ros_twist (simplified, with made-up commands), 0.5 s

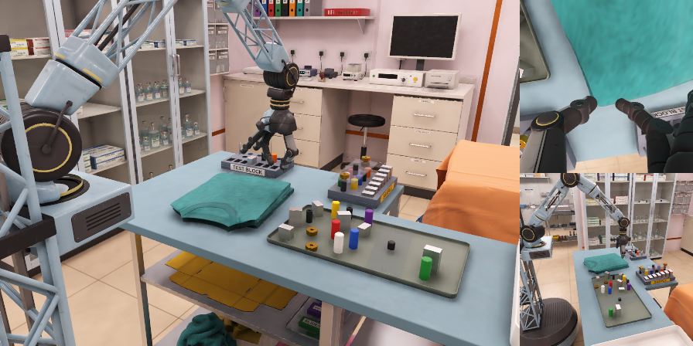R 737 -167 118, 2 4 -100, 23 97 5, 30, tips 0 -27 176, 30 124 157, 0 25 178, -30 123 159. Base. Camera -392 -756 537, 81 47 -34, 50 -86 0

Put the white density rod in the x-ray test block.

twist: {linear: {x: -0.176, y: -0.214, z: -0.001}, angular: {x: 0.00, y: 0.00, z: -0.24}}
gripper: {position: 0.029}
thumb: {thumb_x: 0.000, thumb_y: 0.000, thumb_z: 0.000}
index: {index_x: 0.000, index_y: 0.000, index_z: 0.000}
middle: {middle_x: 0.000, middle_y: 0.000, middle_z: 0.000}
ring: {ring_x: 0.000, ring_y: 0.000, ring_z: 0.000}
cmd_vel: {linear: {x: 0.000, y: 0.000}, angular: {z: 0.000}}
